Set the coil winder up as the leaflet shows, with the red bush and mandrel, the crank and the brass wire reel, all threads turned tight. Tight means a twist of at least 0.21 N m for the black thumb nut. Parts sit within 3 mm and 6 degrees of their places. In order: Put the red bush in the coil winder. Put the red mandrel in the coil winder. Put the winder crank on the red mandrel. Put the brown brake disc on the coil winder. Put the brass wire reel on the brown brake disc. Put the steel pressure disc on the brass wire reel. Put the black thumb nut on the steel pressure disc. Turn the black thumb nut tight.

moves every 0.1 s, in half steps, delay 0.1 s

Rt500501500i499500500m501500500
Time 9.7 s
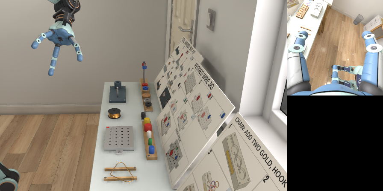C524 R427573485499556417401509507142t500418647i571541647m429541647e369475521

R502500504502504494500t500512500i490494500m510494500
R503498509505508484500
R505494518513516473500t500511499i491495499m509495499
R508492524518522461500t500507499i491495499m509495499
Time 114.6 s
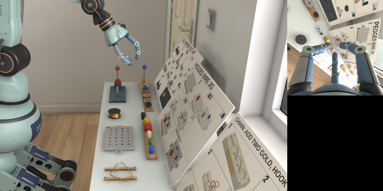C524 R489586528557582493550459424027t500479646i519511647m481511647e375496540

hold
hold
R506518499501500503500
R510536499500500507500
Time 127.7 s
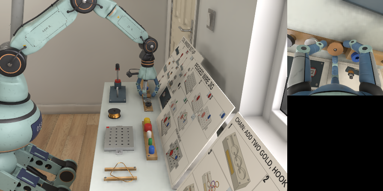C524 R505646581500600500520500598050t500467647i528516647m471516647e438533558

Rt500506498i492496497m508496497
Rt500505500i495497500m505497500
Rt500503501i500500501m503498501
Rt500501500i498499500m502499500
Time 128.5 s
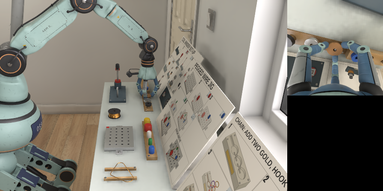C524 R505646581500600500520500598037t500473646i523513646m478513646e438532558

Rt500509497i488493495m510493496
Rt500510496i487492494m512492494
Rt500511496i486492494
hold
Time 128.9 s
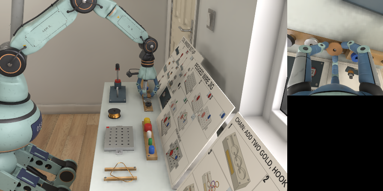C524 R505646581500600500520500598037t500473646i523513645m478513645e438533558

hold
hold
R500482500500494500500
R496464500500486500500
R478452498500476500500
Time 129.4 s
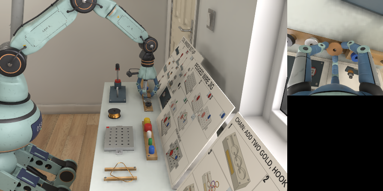C524 R505644581500600500518500598036t500473646i523513645m478513645e438532558

R457448493500466500500
R428452489500460500500
R406458487500458500500
R397462486499458502500
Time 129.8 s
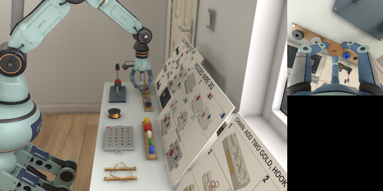C524 R496634580501600500495500600036t500473646i523513645m478513645e429522555

R402466486499460502500
R417480489499460502500
R431492489499460502500
R458510494501470503500
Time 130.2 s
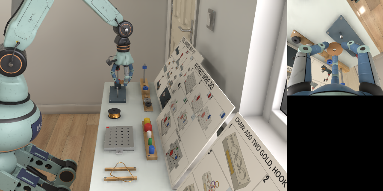C524 R476627577501600500465500594036t500473646i523513645m478513645e413509551

R482522498501482503500
R497518501
R500506500
hold
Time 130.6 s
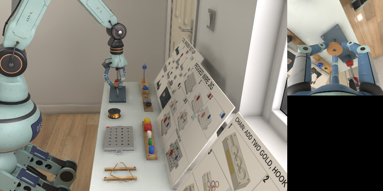C524 R470630577500600500451500587036t500473646i523513645m478513645e412508551

Ri487491494m512491494
hold
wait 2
R500504500
R500508500
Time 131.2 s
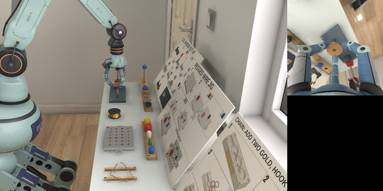C524 R470630576500600500451500587036t500473646i523513645m478513645e412508551

R500512500
R500512500
R500512500
R500510500
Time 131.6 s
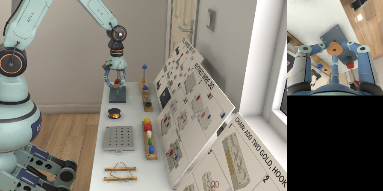C524 R470633576500600500451500587036t500473646i523513645m478513645e413509551

R500510500
R500512500
R500512500
R500512500
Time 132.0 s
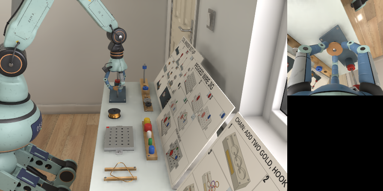C524 R470635576500600500451500587036t500473646i523513645m478513645e414510552

R500510500
R500510500
R500512500m511491495
R500512500
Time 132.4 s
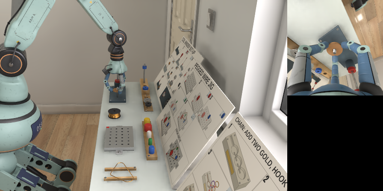C524 R470637576500600500451500587036t500473646i523513645m478513645e416511552

R500510500
R500510500
R500512500
R500512500
